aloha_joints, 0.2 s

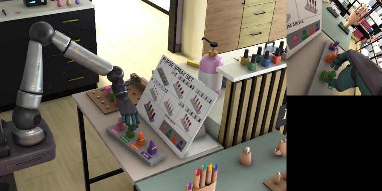R joints -40 29 -53 108 -22 48 90, 474 -139 86, -4 -5 -100, 8 -100 5, 27, tips 15 26 124, 23 68 125, 7 68 125, -10 40 65, -22 40 58. Torso joints 557. Base. Camera -84 -1344 1033, 39 76 -51, 89 -45 1
[-0.695, 0.514, -0.931, 1.877, -0.378, 0.846, 1.577, 0.28, 0.015, 0.026, 0.124, 0.023, 0.068, 0.125, 0.007, 0.068, 0.125, -0.010, 0.040, 0.065, -0.022, 0.040, 0.058, 0.557, 0.000, 0.000, 0.000]

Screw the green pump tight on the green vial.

[-0.600, 0.292, -0.850, 2.062, -0.552, 0.447, 1.140, 0.28, 0.015, 0.026, 0.124, 0.023, 0.068, 0.125, 0.007, 0.068, 0.125, -0.010, 0.040, 0.066, -0.022, 0.040, 0.058, 0.557, 0.000, 0.000, 0.000]
